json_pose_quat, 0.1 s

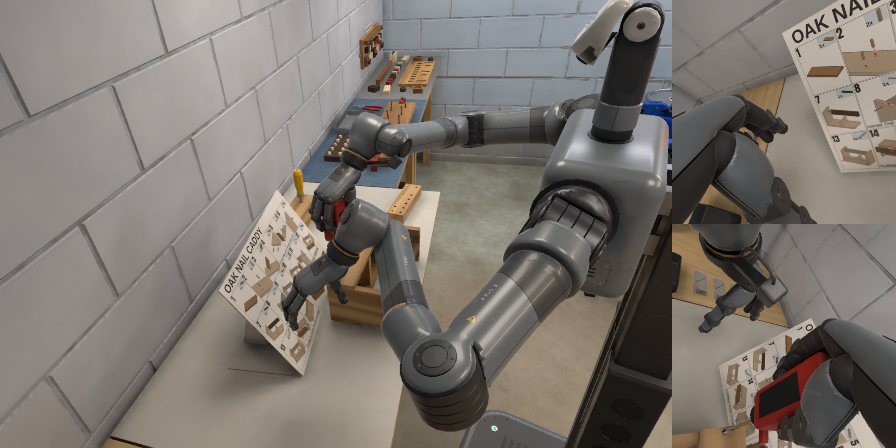R 528 151 316, 4 9 -100, 36 93 10, 33, tips 0 18 121, 25 63 123, 6 72 124, -14 68 122. L 482 320 230, 0 0 -100, -65 -76 0, 96, tips 16 10 123, 29 -102 125, 6 -104 124, -18 -104 121. Base. Camera 53 839 892, 47 -68 -57, -85 -52 -8
{"right": {"position": [0.528, 0.151, 0.316], "rotation": [0.012, 0.183, 0.982, 0.048], "gripper": 0.033, "thumb": [0.000, 0.018, 0.121], "index": [0.025, 0.063, 0.123], "middle": [0.006, 0.072, 0.124], "ring": [-0.014, 0.068, 0.122]}, "left": {"position": [0.482, 0.320, 0.230], "rotation": [0.001, -0.939, 0.343, -0.002], "gripper": 0.096, "thumb": [0.016, 0.010, 0.123], "index": [0.029, -0.102, 0.125], "middle": [0.006, -0.104, 0.124], "ring": [-0.018, -0.104, 0.121]}, "base": [0.000, 0.000, 0.000]}

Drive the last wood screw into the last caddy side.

{"right": {"position": [0.530, 0.150, 0.312], "rotation": [0.014, 0.185, 0.982, 0.044], "gripper": 0.017, "thumb": [0.019, 0.071, 0.099], "index": [0.023, 0.039, 0.112], "middle": [0.006, 0.052, 0.118], "ring": [-0.013, 0.060, 0.120]}, "left": {"position": [0.483, 0.320, 0.230], "thumb": [0.017, 0.010, 0.122], "index": [0.028, -0.103, 0.125]}}
